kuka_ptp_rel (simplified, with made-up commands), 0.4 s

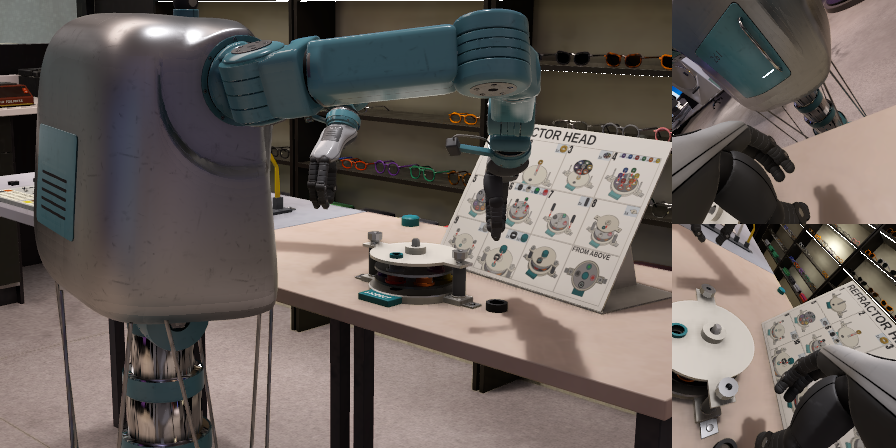R joints 112 53 -122 106 95 -32 -1, 499 -199 991, 0 1 -100, 64 77 0, 46, tips 15 16 124, 24 77 126, 7 77 125. L joints 74 41 -70 96 111 -95 -85, 396 165 990, 0 0 -100, 76 65 0, 35, tips 15 -22 124, 23 -71 125, 6 -72 125. Torso joints 342. Base. Camera -569 -1443 1340, 51 83 -21, 85 -52 0

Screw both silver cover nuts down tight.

R: PTP_REL {A1 0.54, A2 -0.51, A3 -0.99, A4 2.86, A5 -4.64, A6 0.86, A7 5.87}
R: GRIP(37.6)
R: SET_thumb({thumb_x -0.2, thumb_y 5.0, thumb_z 0.0})
R: SET_index({index_x -0.2, index_y -6.1, index_z 0.1})
R: SET_middle({middle_x 0.0, middle_y -4.6, middle_z 0.0})
L: PTP_REL {A1 -0.14, A2 -1.67, A3 0.09, A4 -0.44, A5 -0.55, A6 1.76, A7 2.79}
L: GRIP(34.9)
L: SET_thumb({thumb_x -0.1, thumb_y -2.5, thumb_z 0.0})
L: SET_middle({middle_x 0.0, middle_y 1.4, middle_z -0.6})
